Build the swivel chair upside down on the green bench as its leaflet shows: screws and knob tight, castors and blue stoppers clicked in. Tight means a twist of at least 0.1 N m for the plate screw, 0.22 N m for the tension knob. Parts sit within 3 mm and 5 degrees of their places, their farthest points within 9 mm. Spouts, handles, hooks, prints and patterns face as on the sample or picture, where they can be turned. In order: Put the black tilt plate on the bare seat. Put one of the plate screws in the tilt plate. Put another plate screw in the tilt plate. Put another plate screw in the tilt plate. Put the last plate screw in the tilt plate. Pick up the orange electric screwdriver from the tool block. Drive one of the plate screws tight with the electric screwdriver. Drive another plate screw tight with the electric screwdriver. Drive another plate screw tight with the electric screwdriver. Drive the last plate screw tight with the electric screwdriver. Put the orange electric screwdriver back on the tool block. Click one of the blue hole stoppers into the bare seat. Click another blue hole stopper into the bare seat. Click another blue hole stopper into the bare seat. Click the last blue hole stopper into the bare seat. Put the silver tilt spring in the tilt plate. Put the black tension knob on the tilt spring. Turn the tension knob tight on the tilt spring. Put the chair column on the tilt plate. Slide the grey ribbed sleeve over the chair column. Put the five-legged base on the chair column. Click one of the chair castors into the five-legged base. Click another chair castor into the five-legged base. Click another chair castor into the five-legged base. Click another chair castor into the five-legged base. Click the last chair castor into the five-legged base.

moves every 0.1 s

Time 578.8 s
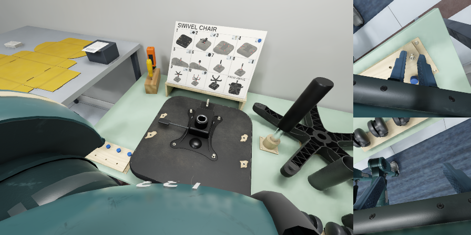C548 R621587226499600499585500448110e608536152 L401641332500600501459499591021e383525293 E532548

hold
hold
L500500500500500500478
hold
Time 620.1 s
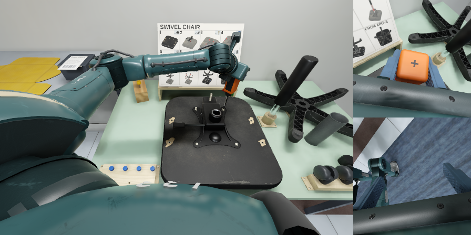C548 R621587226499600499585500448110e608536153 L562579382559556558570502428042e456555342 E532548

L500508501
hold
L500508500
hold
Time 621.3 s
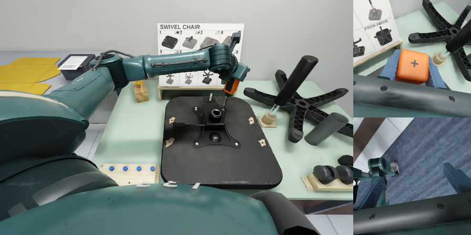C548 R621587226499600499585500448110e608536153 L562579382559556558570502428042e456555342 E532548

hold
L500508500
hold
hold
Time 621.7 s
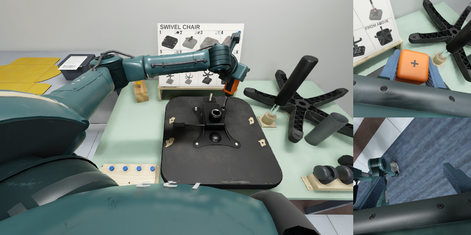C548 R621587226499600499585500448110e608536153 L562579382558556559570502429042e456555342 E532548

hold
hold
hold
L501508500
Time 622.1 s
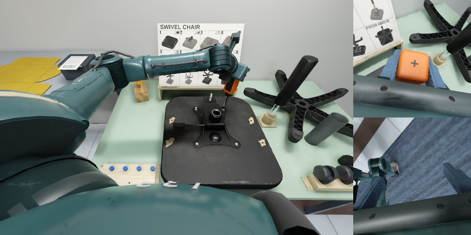C548 R621587226499600499585500448110e609536153 L562579382558556559571501430042e456555342 E532548

hold
hold
L500505500499499501500
L500502500499497500500
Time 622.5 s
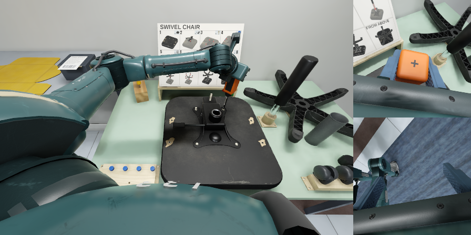C548 R621587226499600499585500448110e608536152 L562579382557557560571501430042e456555342 E532548

L500498500
L500492500
L499478499
L496466499500499500500
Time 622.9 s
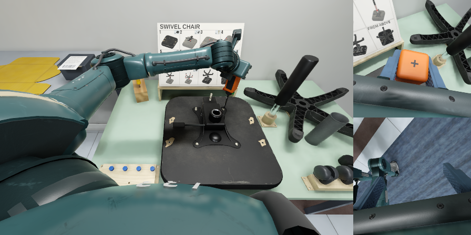C548 R621587226499600499585500447110e608536152 L562576382556557560573501431042e457553342 E532548

L480469500500496500500
L463478501500492500500
L451488502500490500500
L447495503500489500500
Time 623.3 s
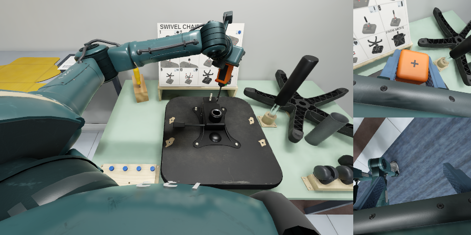C548 R621587226499600499585500448110e608536152 L548566382550557565579501439042e447549342 E532548

L447501503500489500500
L452505502500489500500
L467513501500493500500
L484519500501496500500
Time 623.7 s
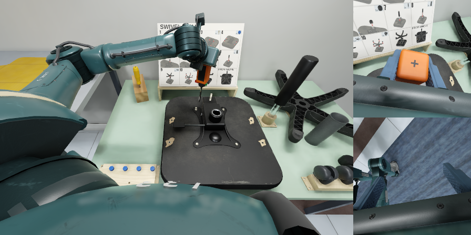C548 R621587226499600499585501448110e608536152 L529568383541557572587500450042e433549340 E532548

L494521500
L498517500
L499510500
hold
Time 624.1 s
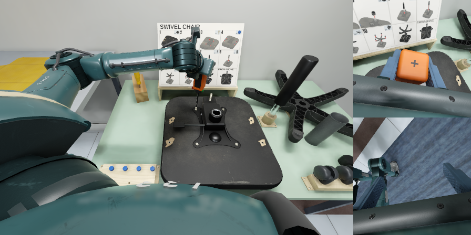C548 R621587226499600499585500448110e608536152 L527575383539556573588501452042e431552339 E532548

hold
hold
L501501500499500501500
L501502500
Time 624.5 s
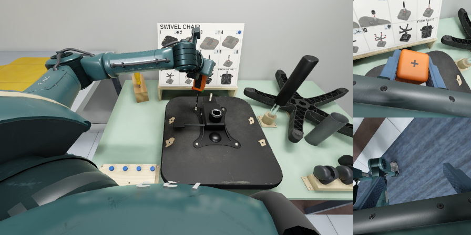C548 R621587226499600499585500447110e608536152 L527576383539557572588501452042e431552339 E532548

L501504499
L500506499
L500507500
L499509500
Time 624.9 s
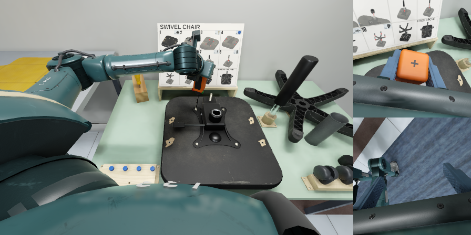C548 R621587226499600499585500448110e608536153 L528577384539556573588502452042e432553339 E532548

hold
L500509499
hold
hold
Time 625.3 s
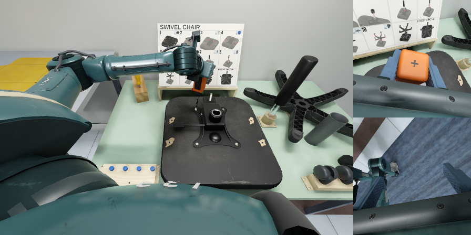C548 R621587226499600499585501448110e608536153 L527577384539556573588502452042e432553339 E532548

hold
L500509500
hold
hold
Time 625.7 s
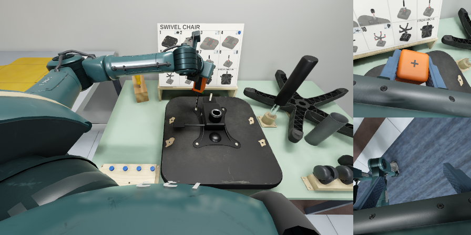C548 R621587226499600499585501448110e608536153 L527577384539556573588502452042e432553339 E532548

hold
hold
hold
L500509500
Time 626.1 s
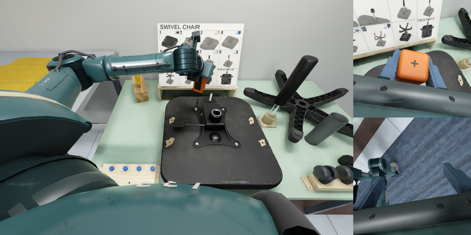C548 R621587226499600499585501448110e608536153 L527578384539556573588502452042e432553339 E532548

hold
hold
hold
hold
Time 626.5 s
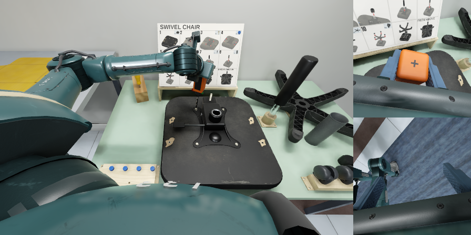C548 R621587226499600499585501448110e608536153 L528578384539556573588502452042e432553339 E532548

hold
L499508499
hold
hold
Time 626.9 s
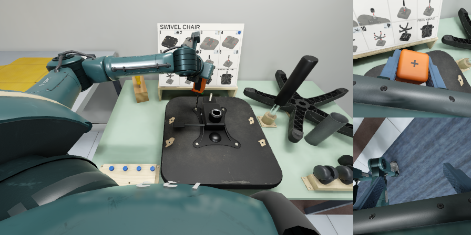C548 R621587226499600499585500448110e608536153 L527578384539556573588502452042e431554339 E532548

L500508500
hold
hold
hold
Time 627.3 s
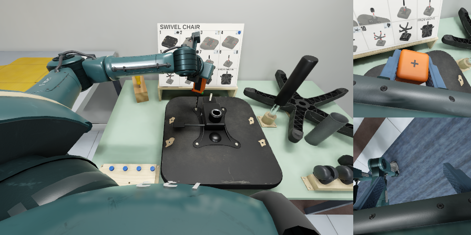C548 R621587226499600499585500448110e608536153 L527578384539556573588502452042e432554339 E532548

L500508499
hold
hold
hold
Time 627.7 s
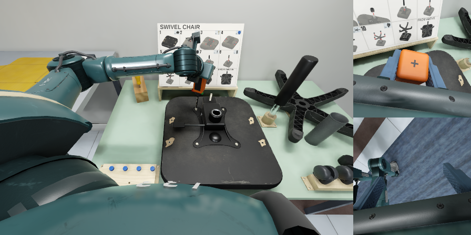C548 R621587226499600499585500448110e608536153 L528578384539556573588502452042e432554339 E532548

L499508500
hold
hold
L500508499
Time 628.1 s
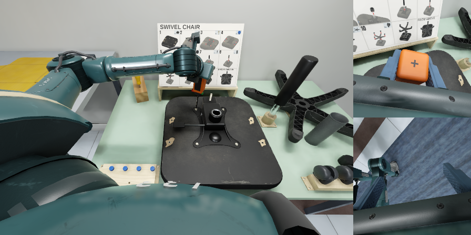C548 R621587226499600499585500448110e608536153 L527579384539556573588501452042e431554339 E532548

hold
hold
hold
hold
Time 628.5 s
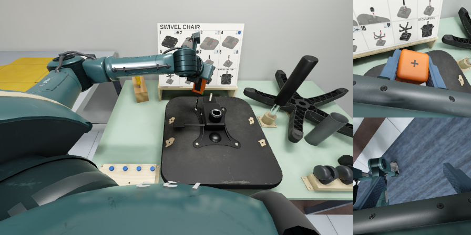C548 R621587226499600499585500448110e608536153 L528579384539556573588502452042e432554339 E532548

L499508500
hold
hold
L500508499
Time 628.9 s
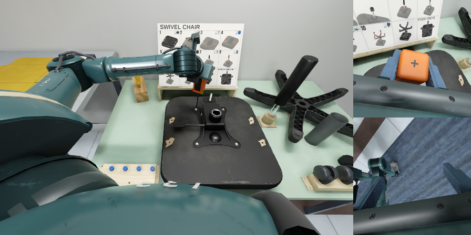C548 R621587226499600499585500448110e608536153 L527579384539556573588501452042e431554339 E532548

hold
hold
hold
L499508500
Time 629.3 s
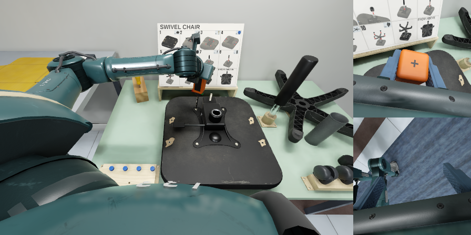C548 R621587226499600499585500448110e608536153 L528579384539556573588502452042e432554339 E532548

hold
hold
hold
L500508499
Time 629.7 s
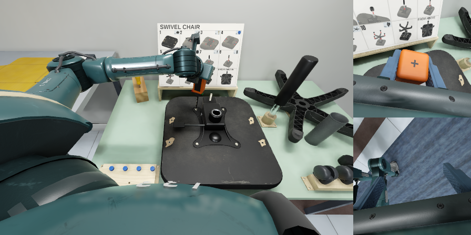C548 R621587226499600499585500448110e608536153 L527579384539556573588501452042e431554339 E532548

hold
hold
hold
hold
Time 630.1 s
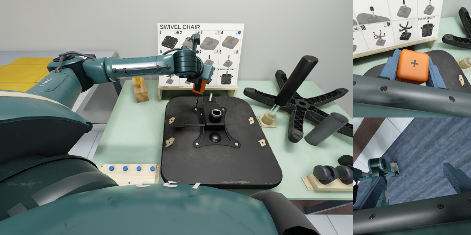C548 R621587226499600499585500448110e608536153 L528579384539556573588502452042e432554339 E532548

L499508500
hold
hold
hold
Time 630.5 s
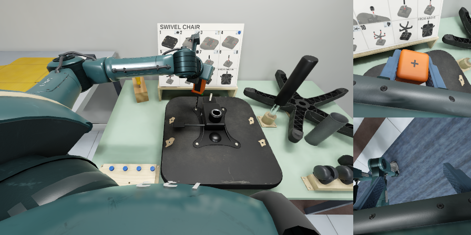C548 R621587226499600499585500448110e608536153 L527579384539556573588501452042e431554339 E532548

hold
hold
hold
hold
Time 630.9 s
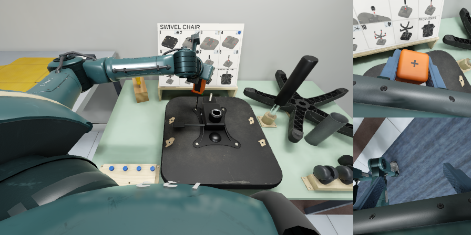C548 R621587226499600499585500448110e608536153 L527579384538556573588501453042e432554339 E532548

L501508499499502501500
hold
hold
hold
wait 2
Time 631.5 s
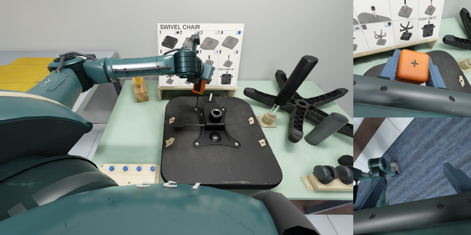C548 R621587226499600499585501448110e608536153 L527579384538556573588501453042e432554339 E532548

hold
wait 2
L500505500499499500500
L499503500499497500500
L499499500
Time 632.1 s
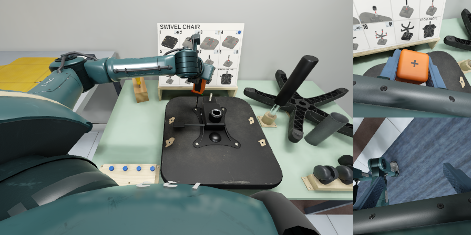C548 R621587226499600499585500448110e608536152 L527579384536556574589501455042e432554339 E532548

L500494500
L500480499
L496466500499499501500
L481468505500497500500
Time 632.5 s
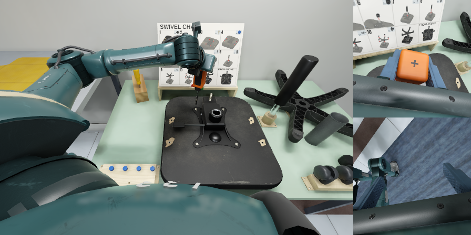C548 R621587226499600499585500447110e608536152 L526570384535557574590501456042e433551339 E532548

L465477512500495500500
L454488517500493500500
L450494518500493500500
L449499517500493500500
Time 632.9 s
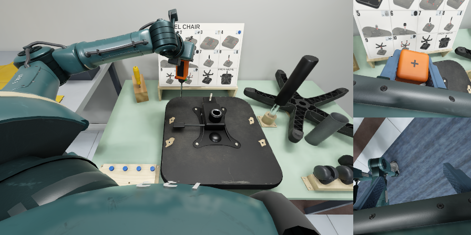C548 R621587226499600499585501448110e608536152 L506566391528557577594501465042e420547335 E532548

L449500518500492500500
L449500517500492500500
L448499518500492500500
L449499517500492500500
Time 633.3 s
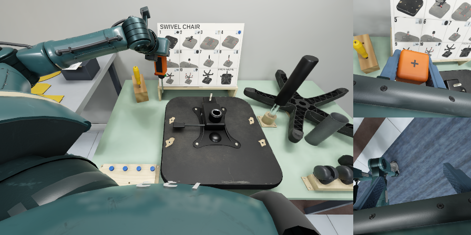C548 R621587226499600499585500448110e608536152 L483566399519557580597501476042e406544326 E532548

L449500518500492500500
L449499518500492500500
L448499517500492500500
L449499517500492500500
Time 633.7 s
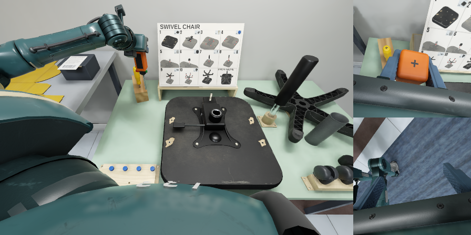C548 R621587226499600499585500448110e608536152 L461566406510557581599500488042e397541318 E532548

L448499517500492500500
L449499517500493501500
L450500518500493500500
L451500522500491500500
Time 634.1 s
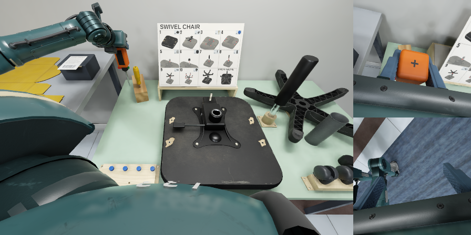C548 R621587226499600499585500448110e608536152 L439566415501558582600500499042e392538312 E532548

L456502527500490500500
L466505536500489500500
L475507544500487500500e523511529
L486508548500487500500e535513537
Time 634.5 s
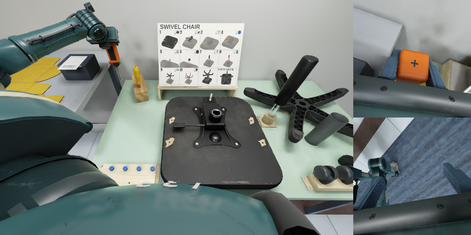C548 R621587226499600499585500448110e608536152 L424569431486558580599500517042e397541318 E532548

L496508549500488500500e544512540
L511513545500491501500e550511538
L523515540500495501500
L530516531
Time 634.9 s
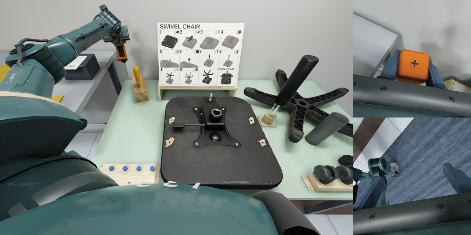C548 R621587226499600499585500448110e608536152 L429575450477559578596501528042e418545334 E532548

L531516522
L525515512501500500500
L519515505
L510513501
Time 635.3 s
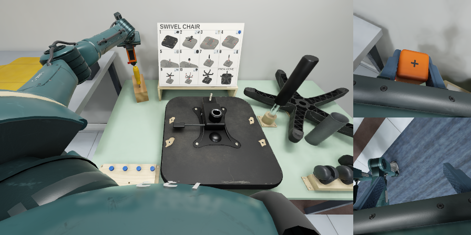C548 R621587226499600499585500448110e608536152 L438582455477558578596500528042e431548339 E532548

L504511500
L501509499
L501507499
L500504500
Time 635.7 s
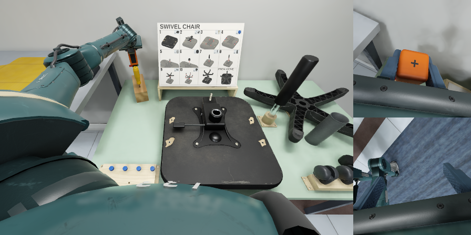C548 R621587226499600499585500448110e608536152 L439586455477558578596500528042e432550339 E532548

hold
L500499499
hold
hold
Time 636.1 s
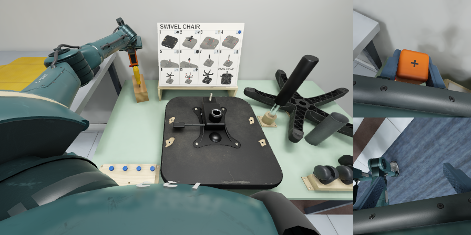C548 R621587226499600499585500448110e608536152 L439586455477558578596500528042e432550339 E532548

L500509500
L500519500
L500525500
L500524499
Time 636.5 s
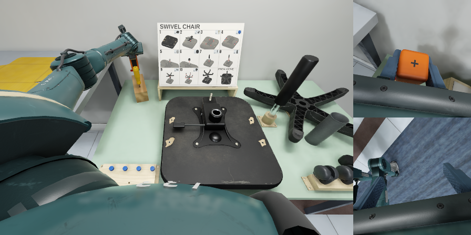C548 R621587226499600499585500448110e608536152 L439595455477558578596500528042e434553339 E532548

L500520499
L500513500
L499506500
hold
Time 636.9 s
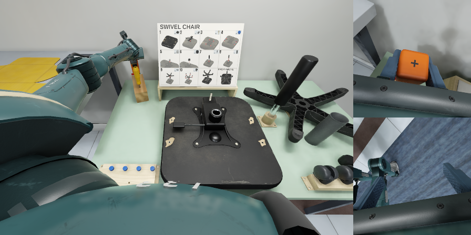C548 R621587226499600499585501448110e608536153 L439599455477558578596500528042e436556339 E532548

hold
L500500500
hold
hold
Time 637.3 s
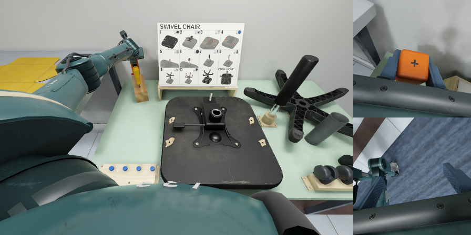C548 R621587226499600499585500448110e608536152 L439599455477558578596500528042e436555339 E532548

hold
L500499500
hold
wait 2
L500500500500500500520
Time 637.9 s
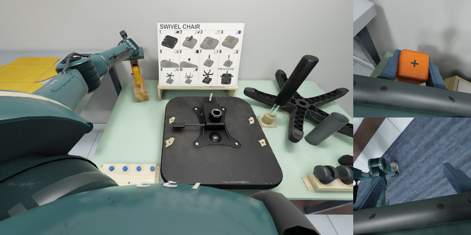C548 R621587226499600499585500448110e608536152 L439599455477558578596500528042e436555339 E532548

hold
hold
hold
hold
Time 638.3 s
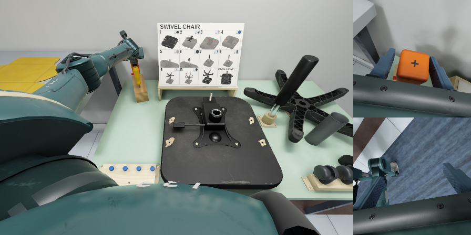C548 R621587226499600499585500448110e608536152 L439599455477558578596500528062e436555339 E532548

hold
L501499498
L503494489
L505488478
L507480467499500500500
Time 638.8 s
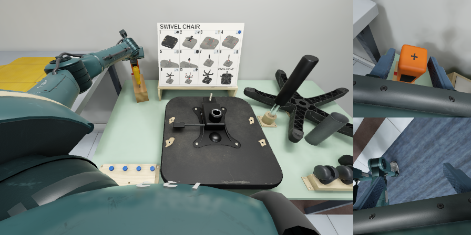C548 R621587226499600499585500448110e608536152 L440596450477558578596500528062e428555337 E532548

L510478458497499499468
L508486451493497497500
L505500447489495495500
L502512448486494494500
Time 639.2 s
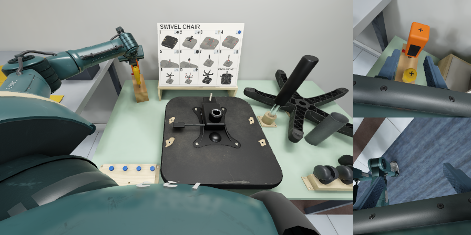C548 R621587226499600499585500447110e608536152 L443590430477565572595499532041e412550330 E532548

L501518450484493493500
L500521450483492493500
L500521449483492493500
L499522448483492493500
